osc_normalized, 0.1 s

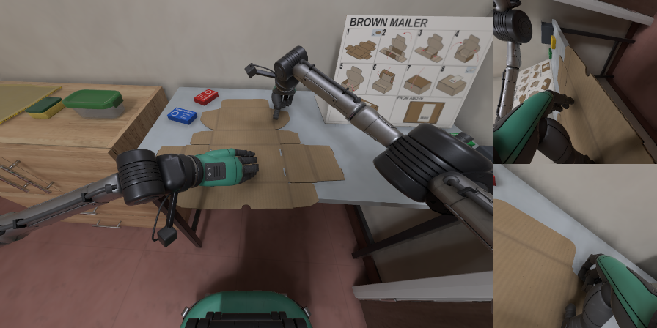R 741 -108 -1, -8 2 -100, 98 -16 -8, 31, tips 16 16 107, 16 79 107, 6 44 74, -10 40 66, -22 39 60. L 463 41 14, 68 -2 -73, 0 100 -3, 96, tips 16 11 123, 22 -107 124, 4 -107 125, -12 -108 121, -28 -105 102. Base. Head 0 34. Camera 207 1 358, 63 0 -77, 0 -100 0

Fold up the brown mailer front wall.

[-0.004, 0.001, 0.026, 0.000, 0.000, 0.000, 0.39, 0.000, 0.000, 0.000, 0.000, 0.000, 0.000, 0.000, 0.000, 0.000, 0.000, 0.000, 0.000, 0.000, 0.000, 0.000, 0.000, 0.000, 0.000, 0.000, 0.000, 0.000, -0.83, 0.000, 0.000, 0.000, 0.000, 0.000, 0.000, 0.000, 0.000, 0.000, 0.000, 0.000, 0.000, 0.000, 0.000, 0.000, 0.000, 0.000, 0.000, 0.000, 0.000]
